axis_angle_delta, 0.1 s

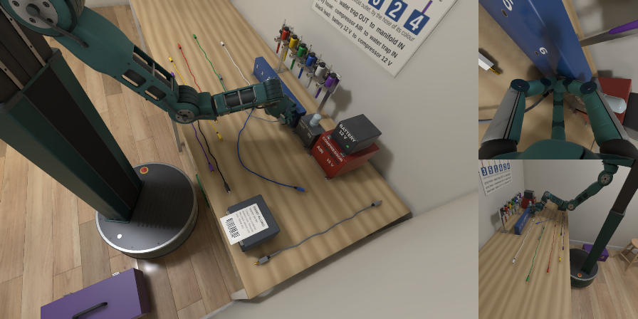R 646 223 813, 69 25 -68, 64 -64 41, 0, tips 0 -11 149, 0 0 144, -10 6 150. Base. Camera 441 -420 1432, 3 55 -84, 99 9 9

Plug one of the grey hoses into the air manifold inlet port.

position: -0.1 0.0 -0.1; rotation: 0.54 -0.82 0.21 7.7; gripper: 2.3; thumb: 0.0 -1.0 0.3; index: 2.0 1.2 0.8; middle: -0.8 0.4 0.2
base: 0.0 0.0 0.0
